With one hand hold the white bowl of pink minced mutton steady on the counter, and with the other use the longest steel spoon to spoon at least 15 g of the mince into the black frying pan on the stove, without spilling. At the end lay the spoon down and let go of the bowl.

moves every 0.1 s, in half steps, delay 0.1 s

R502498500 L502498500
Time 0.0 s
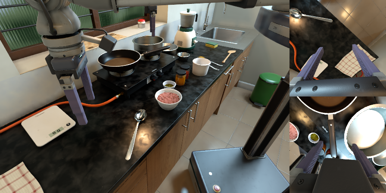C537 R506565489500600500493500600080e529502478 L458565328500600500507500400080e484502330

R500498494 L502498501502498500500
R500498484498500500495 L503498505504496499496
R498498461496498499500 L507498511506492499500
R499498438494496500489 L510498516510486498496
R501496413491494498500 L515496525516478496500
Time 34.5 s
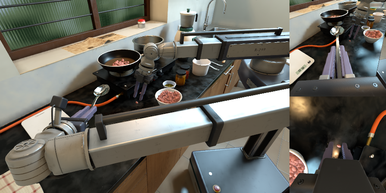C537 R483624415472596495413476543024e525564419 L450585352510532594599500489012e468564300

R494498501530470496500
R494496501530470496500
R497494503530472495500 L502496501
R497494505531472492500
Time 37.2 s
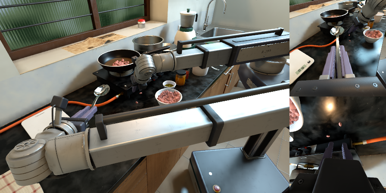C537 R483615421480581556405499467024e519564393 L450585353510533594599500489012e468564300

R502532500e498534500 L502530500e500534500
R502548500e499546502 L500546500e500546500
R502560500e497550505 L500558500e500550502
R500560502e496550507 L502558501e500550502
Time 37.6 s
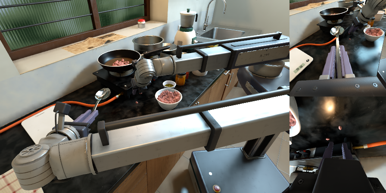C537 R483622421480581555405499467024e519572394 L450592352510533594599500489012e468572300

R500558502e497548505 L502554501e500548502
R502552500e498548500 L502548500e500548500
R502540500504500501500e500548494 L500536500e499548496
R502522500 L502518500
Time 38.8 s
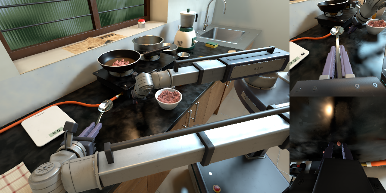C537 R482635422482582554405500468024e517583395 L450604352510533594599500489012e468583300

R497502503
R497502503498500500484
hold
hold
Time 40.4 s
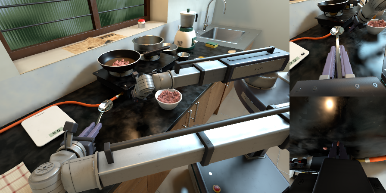C537 R482629421478574564405500467005e520583389 L450604353510533594599500489012e468583300

R538434488536494513500
R549434490535490514500
R560444491530486511500 L500496502
R566456491523484509500
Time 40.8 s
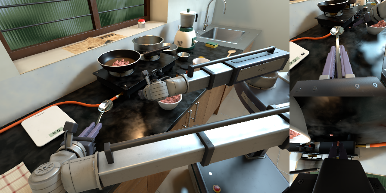C537 R491618419468555577408500462005e535583381 L450604352510533594599500489012e468583300

R572468490514484507500
R574478489510482506500
R576488489505482503500
R575500493500484500500
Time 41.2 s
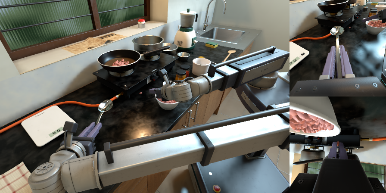C537 R505613417457548576413500451005e555583381 L450604353510533594599500489012e468583300

R561516497493488496500
R549528498487490491500
R531526500487494491500
R518518499490496494519
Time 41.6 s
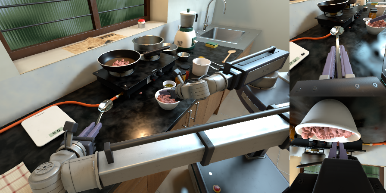C537 R515617416454555570417500445005e566583385 L450604353510533594599500489012e468583300

R508510500
hold
hold
hold
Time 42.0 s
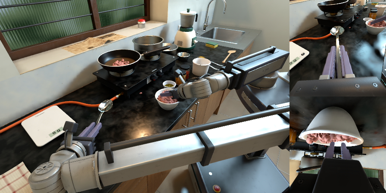C537 R516619416454557568417500444024e567583386 L450604353510533594599500489012e468583300

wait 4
R502498501
hold
hold
hold
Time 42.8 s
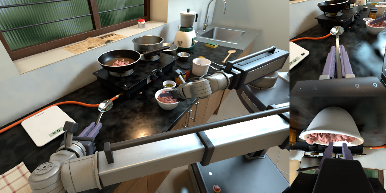C537 R516619416454557568417500444024e567583386 L450604353510533594599500489012e468583300

R499494502502500501504
R495486503507498502500
R485474506512496507500
R478464510515494511500
R465470523513490509500
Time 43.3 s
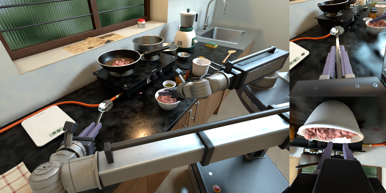C537 R514615417450550571418500442028e567583386 L450604353510533594599500489012e468583300

R457482540507486504500
R454496555500486502500
R458506560498486499500
R459514558495488495500
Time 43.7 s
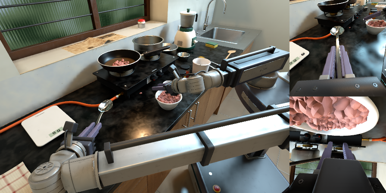C537 R505613427443548567424500435028e564583395 L450604353510533594599500489012e468583300

R458520554492488492500
R456534544486490487500
R458546538481490482500
R460554531476492479500
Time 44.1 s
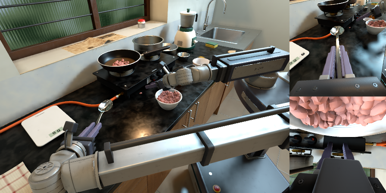C537 R496620436444559558429501430028e556583405 L450604353510533594599500489012e468583300

R462556530476494477500
R467546525478494479500
R476536519483496484500
R483526515486498487500
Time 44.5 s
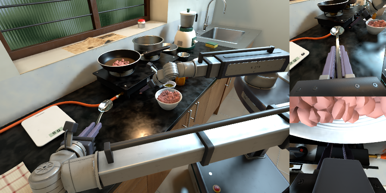C537 R490629441451574546432500427028e545583415 L450604353510533594599500489012e468583300

R485522512489498488500
R485518512491498490500
R488514509492498492500
R494510508
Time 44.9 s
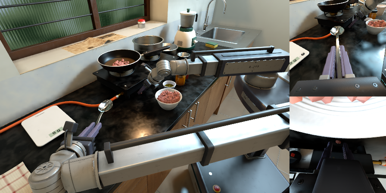C537 R486633443456580541433500426028e539583419 L450604353510533594599500489012e468583300

R497506505497500497500
R499502502500500498500
hold
hold
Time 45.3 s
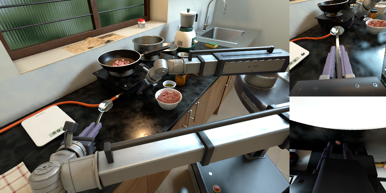C537 R486634444457582539433500426028e537583420 L450604353510533594599500489012e468583300

hold
R504500499500500500500
R504500499498500500479
hold
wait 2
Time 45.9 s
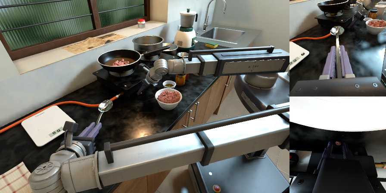C537 R486634443457582538433500426018e538583421 L450604353510533594599500489012e468583300

hold
hold
hold
hold
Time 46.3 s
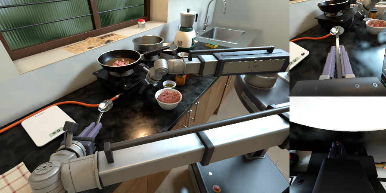C537 R486634443457582538433500426005e538583421 L450604353510533594599500489012e468583300

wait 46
R502496500502500501500
R505492497505500503500
R509486494506500507500
R514480490509502510500
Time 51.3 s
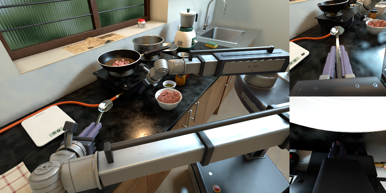C537 R487634443457581540433500426005e539583419 L450604353510533594599500489012e468583300

R519470485514502515500
R526460479518504520500
R533450475522504523500
R541440473525506527500
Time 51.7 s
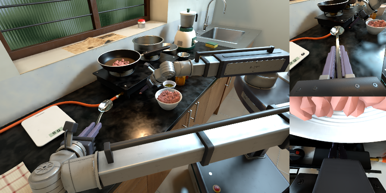C537 R490628440449572548431500427005e549583412 L450604353510533594599500489012e468583300

R542438471525506527500
R545440468522508523500
R546452461519510518500
R548464453514512513500
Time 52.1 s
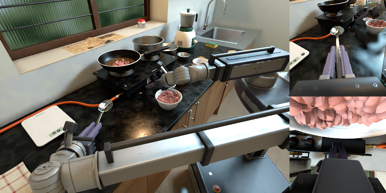C537 R499617434441554561428500431005e561583401 L450604353510533594599500489012e468583300

R546476445510512508500
R545484441505514505500
R545492441502514501500
R546500447500514500500
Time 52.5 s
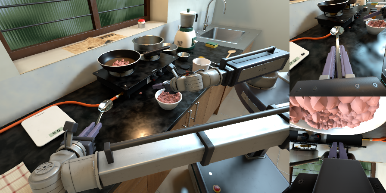C537 R508613423444547569422500437005e566583389 L450604353510533594599500489012e468583300

R544516464492512494500
R538530480487512491500
R527530491487508491500
R516522496490504492500
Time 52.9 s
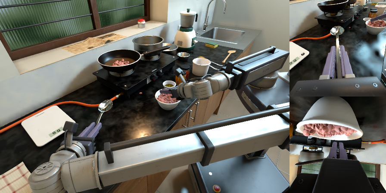C537 R516616416452553570417500444005e568583385 L450604353510533594599500489012e468583300

R508512498
hold
hold
hold
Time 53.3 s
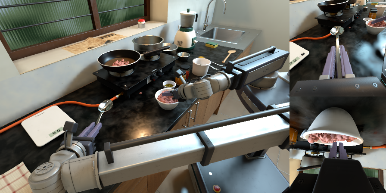C537 R517618416454556569417500444005e568583385 L450604353510533594599500489012e468583300

R497492503503500503517
R493486504505498505500
R483474506511496510500
R474466513515494511500
R462470528513490509500
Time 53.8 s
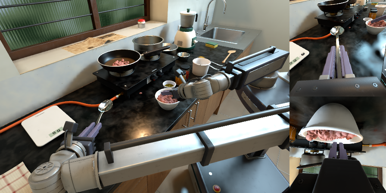C537 R515615416451551570418500443013e567583385 L450604353510533594599500489012e468583300

R454484545507486504500
R455498557500484500500
R458506560498486499500
R457514558493486496500
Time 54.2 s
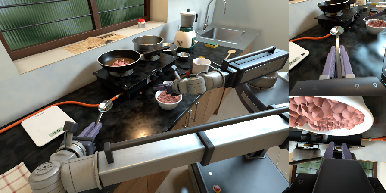C537 R506613425444548567423500436022e564583395 L450604353510533594599500489012e468583300

R454522555490488492500
R456536546486490487500
R458546538481492482500
R458554531478492477500
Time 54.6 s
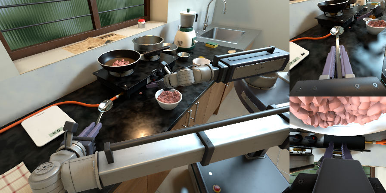C537 R497619435443557559428500430022e556583406 L450604353510533594599500489012e468583300

R460556529475492475500
R469546522478494479500
R476536519483496484500
R481526515486498487500
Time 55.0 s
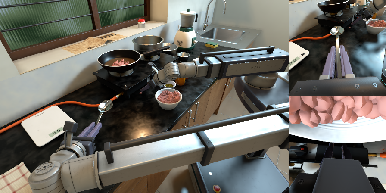C537 R490629441450573547431500427022e545583415 L450604353510533594599500489012e468583300

R485522514489498488500
R487520514489498488500
R490516511491498490500
R491510506494500493500
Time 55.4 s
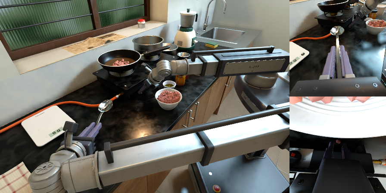C537 R486633443456580540432500426022e539583420 L450604353510533594599500489012e468583300

R497506503497500497500
R499502502498500499500
hold
hold
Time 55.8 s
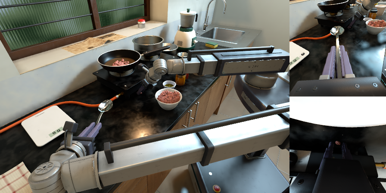C537 R485635444458582538433500426022e537583421 L450604353510533594599500489012e468583300

R502498500
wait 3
R502500500500500498485
hold
hold
